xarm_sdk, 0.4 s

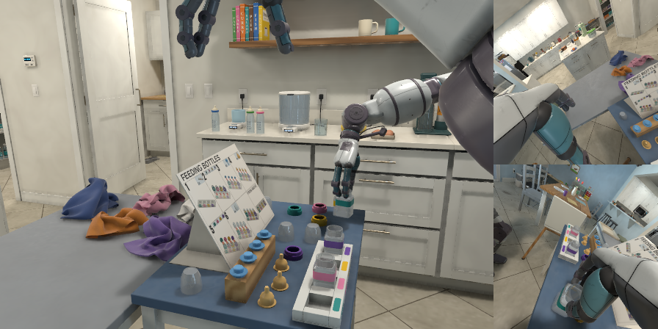R 568 -455 131, 0 0 -100, 29 96 0, 36, tips 21 27 153, 30 83 155, 6 84 154. L 715 212 568, 0 0 -100, -100 0 0, 119, tips 22 14 152, 30 -130 154, 6 -130 154. Base. Camera 529 785 535, 29 -93 -25, -96 -29 -2
right.set_servo_cartesian([567.7, -455.2, 131.1, -179.9, 0.2, 163.0])
right.set_gripper_position(258)
right.move_thumb(21.3, 27.3, 153.4)
right.move_index(30.2, 83.3, 154.8)
right.move_middle(5.6, 84.3, 154.3)
left.set_servo_cartesian([714.8, 212.2, 568.1, 180.0, 0.0, -90.0])
left.set_gripper_position(850)
left.move_thumb(21.6, 13.6, 151.9)
left.move_index(29.9, -129.7, 153.6)
left.move_middle(5.8, -130.2, 154.5)
base.move(0.0, 0.0, 0.0)

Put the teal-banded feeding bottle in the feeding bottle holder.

right.set_servo_cartesian([578.2, -366.1, 177.6, -179.9, 0.0, 163.1])
right.set_gripper_position(149)
right.move_thumb(23.3, 45.8, 149.4)
right.move_index(29.4, 70.8, 151.8)
right.move_middle(5.6, 79.3, 152.3)
left.set_servo_cartesian([715.5, 213.0, 567.5, 180.0, 0.0, -89.9])
base.move(-0.1, 0.1, 0.0)
